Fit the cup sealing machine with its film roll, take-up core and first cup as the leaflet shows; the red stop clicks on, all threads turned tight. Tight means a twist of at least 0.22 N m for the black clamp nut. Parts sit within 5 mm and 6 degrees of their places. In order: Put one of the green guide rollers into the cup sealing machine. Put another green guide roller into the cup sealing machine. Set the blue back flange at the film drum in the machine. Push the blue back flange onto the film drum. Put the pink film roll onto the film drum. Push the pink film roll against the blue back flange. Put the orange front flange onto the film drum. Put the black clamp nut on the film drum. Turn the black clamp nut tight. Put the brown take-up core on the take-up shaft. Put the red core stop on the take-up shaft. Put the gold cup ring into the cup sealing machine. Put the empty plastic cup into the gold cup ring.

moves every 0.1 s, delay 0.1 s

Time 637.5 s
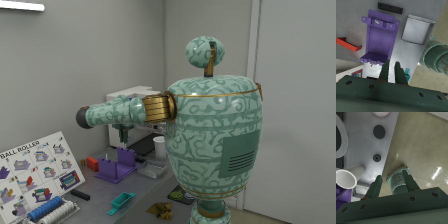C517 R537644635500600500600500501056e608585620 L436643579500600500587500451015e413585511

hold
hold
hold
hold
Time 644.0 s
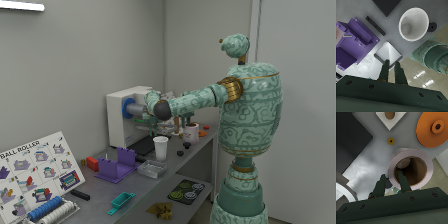C517 R529665696500600500586500551033e594596724 L475643603500600500600500506015e492585533

R500505500500500500496
R501506500
R501506499
R500505499
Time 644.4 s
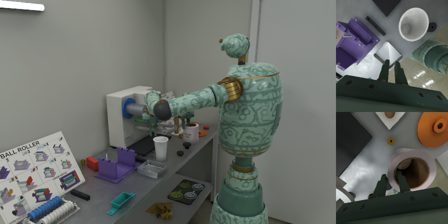C517 R529667696500600500586500551029e594597724 L475643603500600500600500506015e492585533

R500505500
R500505500
R501504500
R501503500
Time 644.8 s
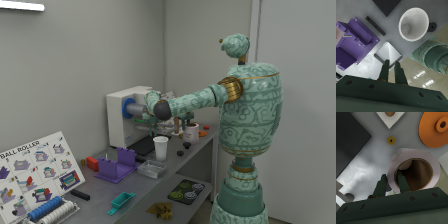C517 R529669696500600500586500551029e594598723 L475643603500600500600500506015e492585533

R500502500
R500501500
hold
R501500500500500500471
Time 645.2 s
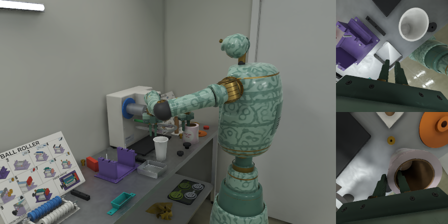C517 R529670696500600500586500551029e594599723 L475643603500600500600500506015e492585533

hold
hold
hold
hold
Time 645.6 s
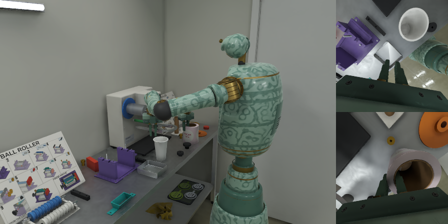C517 R529670696501600500586499551019e594599723 L475643603500600500600500506015e492585533

hold
R500496499
R500491499
R500481500
R501471500
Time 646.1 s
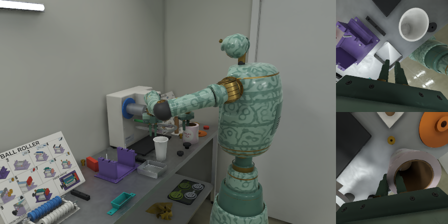C517 R529669696500600500586500551019e594599723 L475643603500600500600500506015e492585533

R502461498
R504454496
R508452493
R512454488
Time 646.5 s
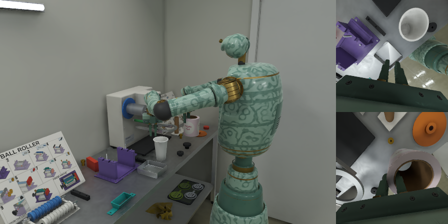C517 R530653695500600500586500551019e594591726 L475643603500600500600500506015e492585533

R516455484
R519456481
R520457480
R519458480
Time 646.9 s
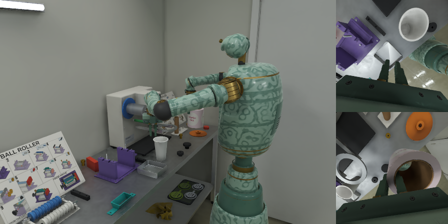C517 R537635688500600500586500551019e596581730 L475643603500600500600500506015e492585533

R518461482
R516466485
R511475490
R507484493
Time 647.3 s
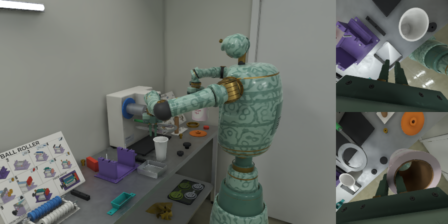C517 R544620681500600500586500551019e596570731 L475643603500600500600500506015e492585533

R504492496
hold
R501497500
hold
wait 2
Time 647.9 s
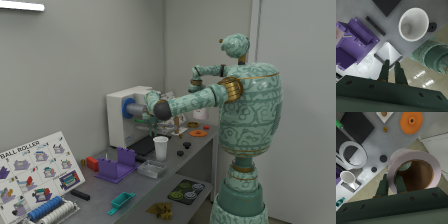C517 R545618680500600500586500551019e596567731 L475643603500600500600500506015e492585533

B499497505
B496490518
B492480536
B488472551
R503498501501500499500 B487467559
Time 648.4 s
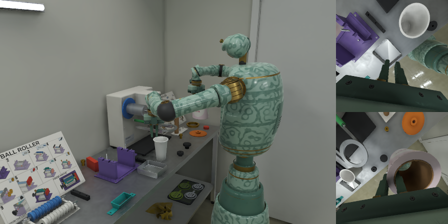C517 R544618680500600500583500555019e593567733 L478643599500600500599500511015e499585530

B487467559
B489471551
B492480537
B496490518
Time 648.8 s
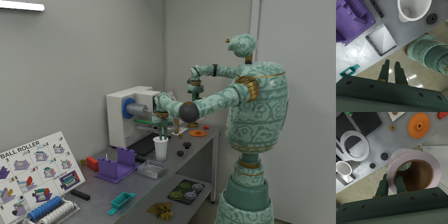C517 R542618678500600500573500568019e581567739 L490643588500600500596500527015e523585523

hold
hold
hold
R501497500
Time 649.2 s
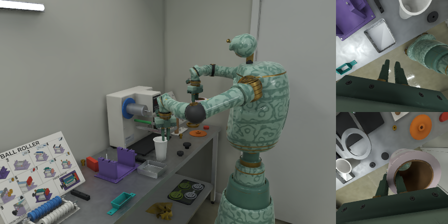C517 R542618678500600500571500571019e579567739 L493643585500600500595500530015e527585522

hold
hold
hold
hold
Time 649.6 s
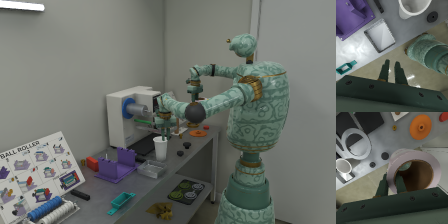C517 R542618678500600500571500570019e579567739 L493643586500600500595500530015e527585522

R499497498500501501500
R497497495500502503500
R493497491500504507500
R489497488499507510500
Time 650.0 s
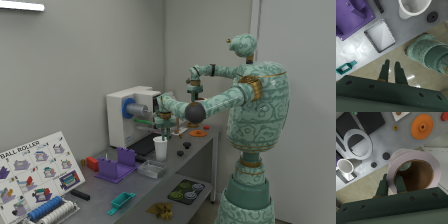C517 R541617677498600500572502569019e579567739 L493643586500600500595500530015e527585522

R486497486499508512500
R485497484499509514500
R484496482499510515500
R484496482498510515500
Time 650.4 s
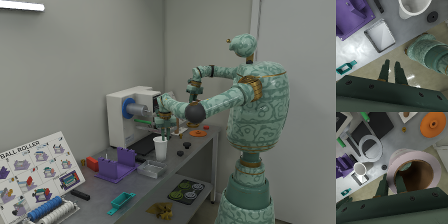C517 R535617671479598499577517561019e576569737 L493643586500600500595500530015e527585522

R484496483498509515500
R484495483498509516500
R484495483499510516500
R485495483499510515500
